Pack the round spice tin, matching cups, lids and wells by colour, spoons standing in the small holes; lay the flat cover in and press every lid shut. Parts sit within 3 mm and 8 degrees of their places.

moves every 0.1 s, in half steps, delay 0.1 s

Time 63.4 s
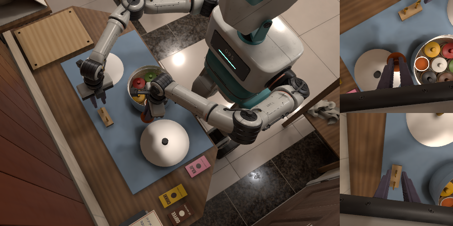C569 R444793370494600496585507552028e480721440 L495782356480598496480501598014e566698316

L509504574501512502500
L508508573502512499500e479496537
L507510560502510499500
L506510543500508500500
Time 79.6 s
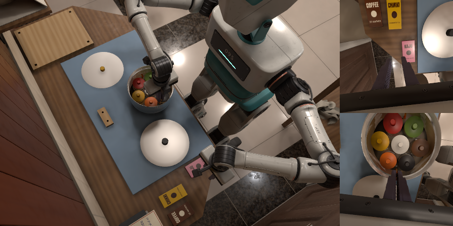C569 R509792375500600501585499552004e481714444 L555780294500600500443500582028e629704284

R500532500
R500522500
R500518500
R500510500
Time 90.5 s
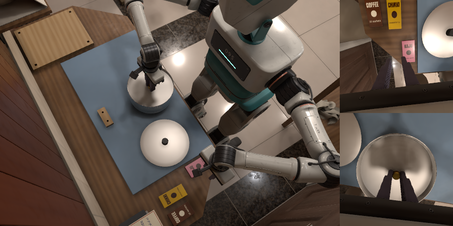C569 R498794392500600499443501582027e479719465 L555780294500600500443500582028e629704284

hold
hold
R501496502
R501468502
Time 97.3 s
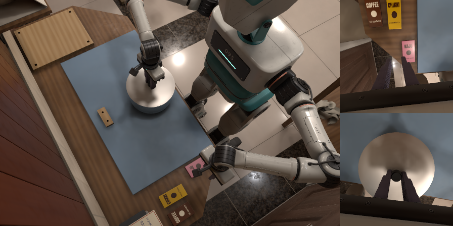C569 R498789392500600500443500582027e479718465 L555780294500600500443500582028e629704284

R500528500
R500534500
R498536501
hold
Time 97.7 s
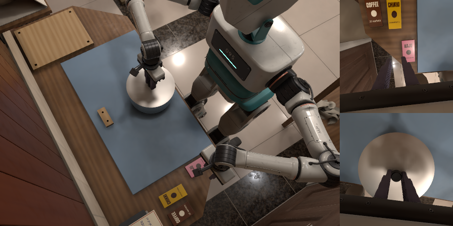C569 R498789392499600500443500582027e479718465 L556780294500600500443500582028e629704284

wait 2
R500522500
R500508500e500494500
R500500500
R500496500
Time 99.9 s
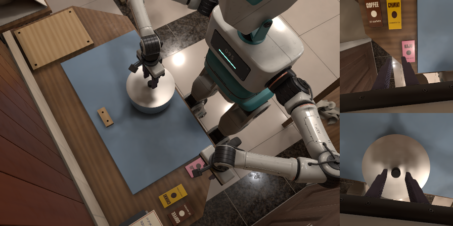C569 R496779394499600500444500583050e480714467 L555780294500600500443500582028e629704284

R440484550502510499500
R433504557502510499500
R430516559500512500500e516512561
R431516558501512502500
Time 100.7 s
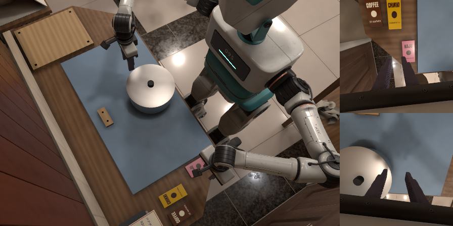C569 R473780413501600499455501589050e486718488 L555780294500600500443500582028e629704284

R498500501501500502500
R500500500
hold
hold
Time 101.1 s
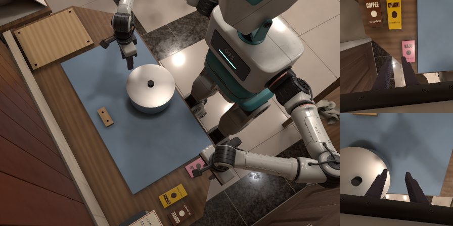C569 R473780414500600500455500589050e485718487 L555780294500600500443500582028e629704284

hold
hold
hold
hold
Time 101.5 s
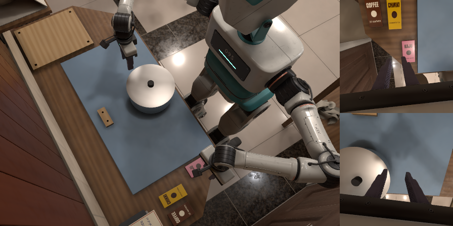C569 R473780414500600500455500589050e485718487 L555780294500600500443500582028e629704284

hold
hold
hold
hold
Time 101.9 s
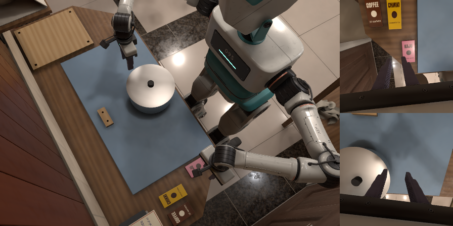C569 R473780414500600500455500589050e485718487 L555780294500600500443500582028e629704284

done
